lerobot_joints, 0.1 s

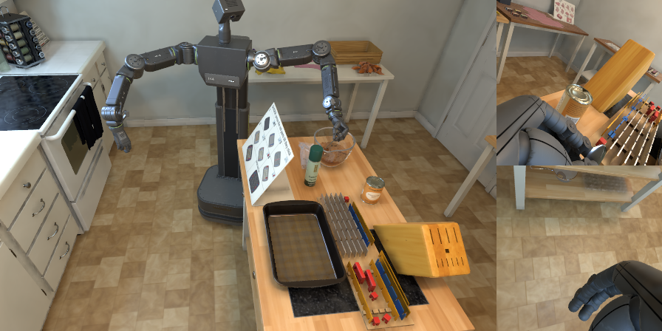R joints 95 42 -127 55 -60 62 124, 571 -394 950, -27 -44 -85, 43 74 -52, 30, tips 13 18 105, 20 60 105, 5 61 105, -8 34 55, -18 33 50. L joints 34 109 -69 97 138 10 51, 455 628 1090, 84 -33 -42, -29 -94 15, 0, tips 15 -32 104, 20 -42 105, 4 -39 103, -9 -36 47, -18 -36 43. Torso joints 801. Base. Camera 1679 447 1894, -75 -14 -64, -20 98 3
{"right_j1.pos": 94.9, "right_j2.pos": 41.8, "right_j3.pos": -127.4, "right_j4.pos": 54.7, "right_j5.pos": -59.9, "right_j6.pos": 62.3, "right_j7.pos": 124.3, "right_grip.pos": 37, "right_thumb_x.pos": 12.7, "right_thumb_y.pos": 18.2, "right_thumb_z.pos": 104.8, "right_index_x.pos": 19.6, "right_index_y.pos": 60.3, "right_index_z.pos": 105.1, "right_middle_x.pos": 5.1, "right_middle_y.pos": 60.6, "right_middle_z.pos": 104.9, "right_ring_x.pos": -8.1, "right_ring_y.pos": 33.5, "right_ring_z.pos": 55.3, "right_little_x.pos": -17.8, "right_little_y.pos": 32.8, "right_little_z.pos": 49.8, "left_j1.pos": 34.2, "left_j2.pos": 108.8, "left_j3.pos": -69.3, "left_j4.pos": 96.5, "left_j5.pos": 137.6, "left_j6.pos": 10.4, "left_j7.pos": 51.1, "left_grip.pos": 0, "left_thumb_x.pos": 15.2, "left_thumb_y.pos": -32.0, "left_thumb_z.pos": 103.8, "left_index_x.pos": 19.5, "left_index_y.pos": -41.5, "left_index_z.pos": 104.7, "left_middle_x.pos": 4.4, "left_middle_y.pos": -39.0, "left_middle_z.pos": 102.8, "left_ring_x.pos": -8.7, "left_ring_y.pos": -35.9, "left_ring_z.pos": 46.8, "left_little_x.pos": -18.5, "left_little_y.pos": -35.5, "left_little_z.pos": 43.0, "t1.pos": 801.1, "forward.pos": 0.0, "left.pos": 0.0, "turn_left.pos": 0.0}

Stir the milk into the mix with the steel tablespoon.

{"right_j1.pos": 94.9, "right_j2.pos": 41.8, "right_j3.pos": -127.4, "right_j4.pos": 54.7, "right_j5.pos": -59.9, "right_j6.pos": 62.2, "right_j7.pos": 124.3, "right_grip.pos": 37, "right_thumb_x.pos": 12.8, "right_thumb_y.pos": 18.1, "right_thumb_z.pos": 104.9, "right_index_x.pos": 19.5, "right_index_y.pos": 60.3, "right_index_z.pos": 105.1, "right_middle_x.pos": 5.2, "right_middle_y.pos": 60.1, "right_middle_z.pos": 105.8, "right_ring_x.pos": -8.1, "right_ring_y.pos": 33.4, "right_ring_z.pos": 55.1, "right_little_x.pos": -17.6, "right_little_y.pos": 32.8, "right_little_z.pos": 49.9, "left_j1.pos": 53.7, "left_j2.pos": 111.4, "left_j3.pos": -85.7, "left_j4.pos": 96.4, "left_j5.pos": 123.7, "left_j6.pos": 6.2, "left_j7.pos": 59.4, "left_grip.pos": 0, "left_thumb_x.pos": 18.6, "left_thumb_y.pos": -67.6, "left_thumb_z.pos": 81.7, "left_index_x.pos": 13.0, "left_index_y.pos": -17.8, "left_index_z.pos": 88.9, "left_middle_x.pos": 4.2, "left_middle_y.pos": -31.1, "left_middle_z.pos": 98.6, "left_ring_x.pos": -8.8, "left_ring_y.pos": -36.0, "left_ring_z.pos": 46.5, "left_little_x.pos": -18.1, "left_little_y.pos": -35.6, "left_little_z.pos": 43.1, "t1.pos": 801.2, "forward.pos": 0.1, "left.pos": 0.0, "turn_left.pos": 0.0}
